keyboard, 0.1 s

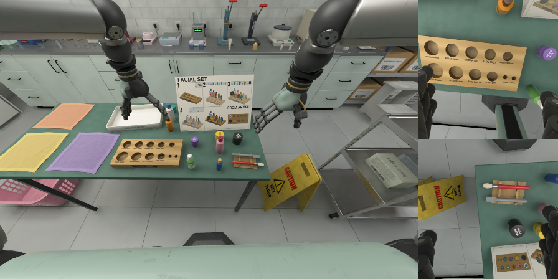R 249 359 369, 0 100 0, -100 0 -2, 126, tips 0 -75 145, 23 74 147, 0 74 147, -23 74 147. L -258 364 446, 0 100 0, 100 0 2, 126, tips 0 76 145, 23 -74 147, 0 -74 147, -23 -74 147. Base. Camera 614, 0 77 64, 100 0 0

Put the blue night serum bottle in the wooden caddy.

-
